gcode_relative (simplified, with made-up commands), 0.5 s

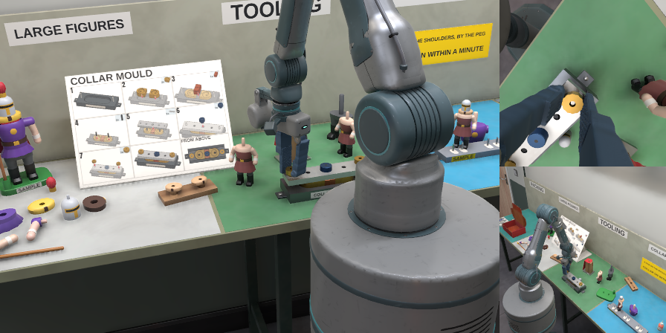R 419 9 69, 0 0 -100, 97 23 0, 28. Base. Camera -647 600 691, 81 -37 -45, -44 -90 -5

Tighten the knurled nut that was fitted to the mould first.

G91 G1 X0.1 Y-0.9 Z0.0 A-0.1 B0.0 C-2.8 S1.1
